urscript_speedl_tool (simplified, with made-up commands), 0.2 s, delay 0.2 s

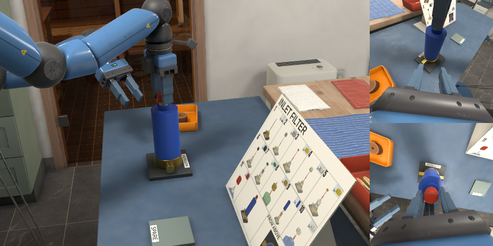R -83 479 1170, 0 100 0, 50 0 -87, 41. L -181 523 1276, 54 61 -57, -73 0 -68, 40. Base. Camera 695, -2 43 90, 100 5 0

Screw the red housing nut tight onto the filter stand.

right: speedl(in_tool([-0.001, 0.003, 0.000, 0.00, 0.00, 2.07]), a=5)
right: rq_move(184)
left: speedl(in_tool([0.000, 0.000, 0.000, 0.00, 0.00, 0.00]), a=5)
left: rq_move(147)
set_base([0.000, 0.000, 0.00])
